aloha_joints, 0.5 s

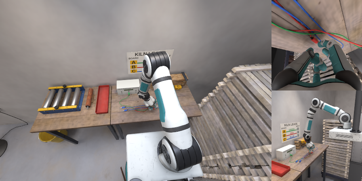R joints -10 56 111 127 -32 -24, 488 -31 55, -4 -43 -90, -9 -90 44, 38, tips 0 28 100, 18 -6 146, 15 21 147, -16 21 146, -18 -6 147. Torso joints 857. Base. Camera 16 181 974, 59 -6 -81, -10 -100 0
[-0.174, 0.983, 1.931, 2.218, -0.553, -0.423, 0.24, 0.000, 0.028, 0.100, 0.018, -0.006, 0.146, 0.015, 0.021, 0.147, -0.016, 0.021, 0.146, -0.018, -0.006, 0.147, 0.857, 0.000, 0.000, 0.000]

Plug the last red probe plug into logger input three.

[-0.191, 1.034, 1.884, 2.226, -0.555, -0.415, 0.24, 0.000, 0.027, 0.099, 0.018, -0.005, 0.146, 0.015, 0.021, 0.147, -0.016, 0.021, 0.146, -0.018, -0.005, 0.147, 0.857, 0.000, 0.000, 0.000]
